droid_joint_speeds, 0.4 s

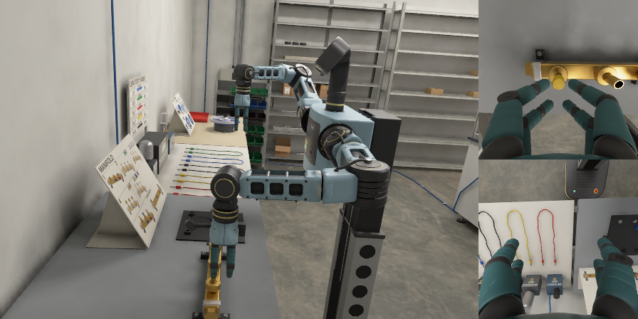R joints -3 119 23 120 -56 90 127, 363 -305 300, 0 0 -100, 0 100 0, 112, tips 19 -66 131, 19 66 131, -19 66 131, -19 -66 131. L joints 52 91 -57 100 -90 85 -80, 401 492 117, 0 0 -100, 2 -100 0, 26, tips 19 22 131, 19 -20 130, -19 -15 131, -19 15 131. Torso joints 756. Base. Camera 396 1271 639, -2 -95 -30, -100 0 7

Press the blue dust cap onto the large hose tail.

[0.00, 0.00, 0.00, 0.00, 0.00, 0.00, 0.00, 0.00, 0.000, 0.000, 0.000, 0.000, 0.000, 0.000, 0.000, 0.000, 0.000, 0.000, 0.000, 0.000, 0.03, 0.02, 0.03, 0.02, 0.02, 0.06, 0.00, 0.77, 0.000, -0.008, 0.000, 0.000, 0.006, 0.000, 0.000, 0.000, 0.000, 0.000, 0.000, 0.000, 0.000, 0.000, 0.000, 0.000]
